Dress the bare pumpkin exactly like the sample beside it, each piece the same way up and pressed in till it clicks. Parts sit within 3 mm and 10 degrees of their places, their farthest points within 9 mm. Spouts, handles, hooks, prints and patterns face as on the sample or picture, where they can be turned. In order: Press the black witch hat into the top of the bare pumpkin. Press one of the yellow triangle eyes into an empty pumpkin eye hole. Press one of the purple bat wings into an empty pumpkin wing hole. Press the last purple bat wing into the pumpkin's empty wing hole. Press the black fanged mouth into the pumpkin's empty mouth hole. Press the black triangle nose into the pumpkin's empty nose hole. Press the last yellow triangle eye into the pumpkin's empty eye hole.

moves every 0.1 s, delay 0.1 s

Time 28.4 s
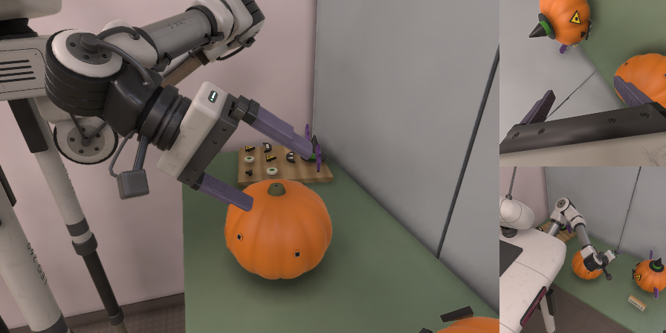C527 R505546328581558504443577530110e492503409

hold
hold
hold
hold
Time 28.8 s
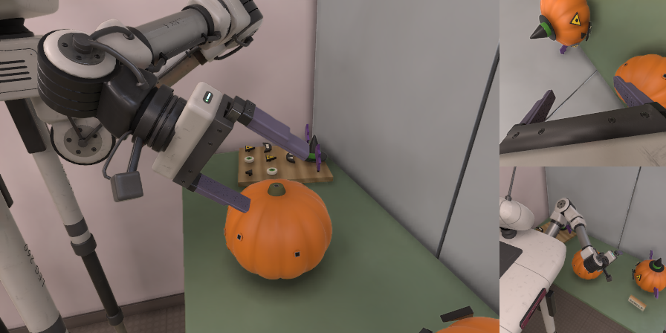C527 R504546326581558504443577530110e492503408

hold
R503503510498498501500
R506506521495495501496
R511509535492491502500
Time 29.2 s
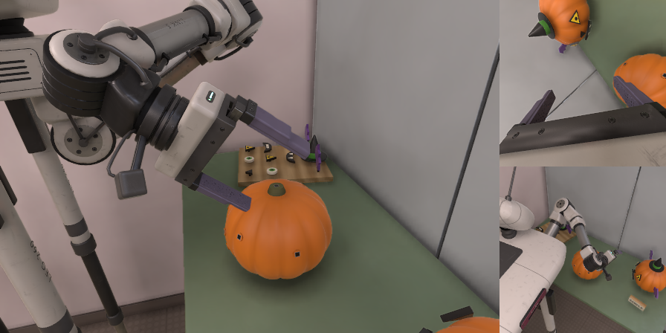C527 R505547329581559505442577528110e492503409

R514511544490488502492
R515513550488487503500
R515514552487487503497e484532558
R516514553487486502500e473523559
